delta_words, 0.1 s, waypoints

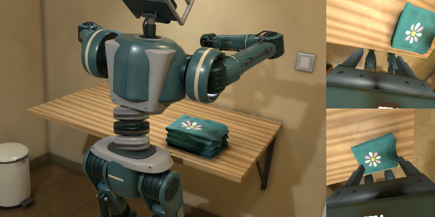R 233 488 1599, 9 99 -5, 86 -10 -50, 96. L -12 520 1595, 12 99 -5, 87 -12 -48, 93. Base. Camera 1544, 2 35 94, 100 -7 0

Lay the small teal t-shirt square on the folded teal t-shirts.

R right 39 up 15 near 40 tipaway 1 tipleft 2 open 4 L left 23 up 15 away 7 tipright 1 open 5 B500500500
